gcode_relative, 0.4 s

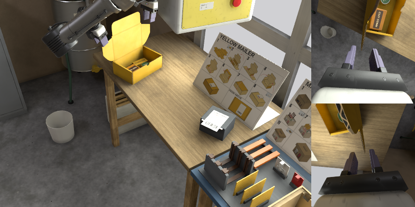R 607 -5 231, -6 12 -99, 90 44 0, 33. L 457 300 228, 15 -31 -94, -90 -44 0, 38. Base. Camera -988 567 1059, 71 -27 -65, -35 -93 1

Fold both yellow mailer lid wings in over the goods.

T2 G91 G1 X0.0 Y0.0 Z0.0 A0.0 B0.0 C0.0 S34.6
